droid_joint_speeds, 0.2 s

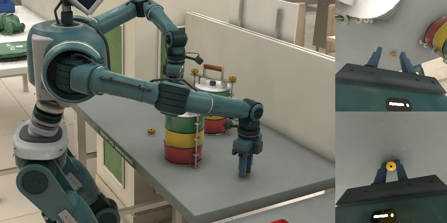R joints 86 35 -105 65 -85 73 -107, 573 -270 835, 0 0 -100, 69 72 0, 26. L joints 114 31 -113 111 -74 74 55, 403 99 971, 0 0 -100, -33 -94 0, 50. Torso joints 378. Base. Camera 101 -1680 1584, 14 92 -35, 99 -14 3

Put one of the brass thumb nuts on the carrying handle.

[0.32, 0.09, -0.07, 0.22, 0.13, 0.19, -0.18, 0.99, -0.01, 0.00, -0.01, 0.01, -0.01, -0.01, 0.01, 0.54, 0.006, 0.000, 0.000, 0.00]
